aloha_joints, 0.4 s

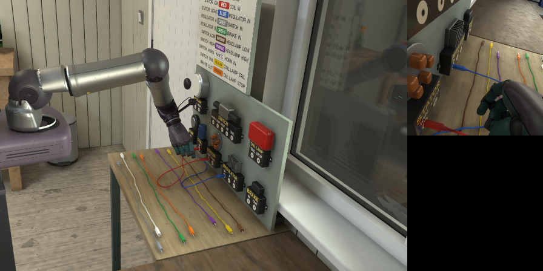R joints 14 78 51 82 81 -88 -1, 612 17 77, 38 -11 -92, -25 -97 2, 21, tips 17 22 107, 17 72 108, 6 43 74, -10 40 66, -22 39 59. Torso joints 756. Base. Camera -78 -1161 742, 49 78 -39, 86 -50 7
[0.252, 1.361, 0.892, 1.435, 1.417, -1.541, -0.016, 0.22, 0.017, 0.022, 0.107, 0.017, 0.072, 0.108, 0.006, 0.043, 0.074, -0.010, 0.040, 0.066, -0.022, 0.039, 0.059, 0.756, 0.000, 0.000, 0.000]

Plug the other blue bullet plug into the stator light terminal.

[-0.013, 1.468, 0.964, 1.127, 1.539, -1.711, 0.001, 0.22, 0.016, 0.022, 0.107, 0.017, 0.072, 0.108, 0.006, 0.044, 0.073, -0.010, 0.040, 0.066, -0.021, 0.039, 0.058, 0.755, 0.000, 0.000, 0.000]
